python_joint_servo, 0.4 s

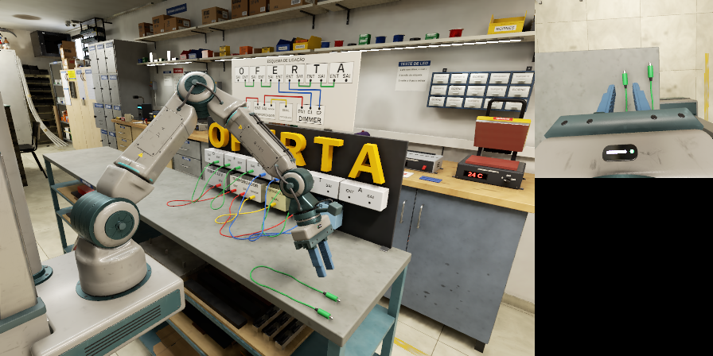R joints -5 42 -59 116 40 25 14, 404 -385 937, 1 -43 -90, -100 -2 0, 30. Torso joints 519. Base. Camera -177 -680 1363, 73 61 -29, 65 -76 2
arm.servo_j([-0.088, 0.728, -1.033, 2.021, 0.690, 0.445, 0.252])
arm.gripper.move(0.030)
torso.move(0.519)
base.move(0.000, 0.000, 0.000)

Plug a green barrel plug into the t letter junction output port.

arm.servo_j([-0.021, 0.760, -0.959, 2.019, 0.729, 0.390, 0.227])
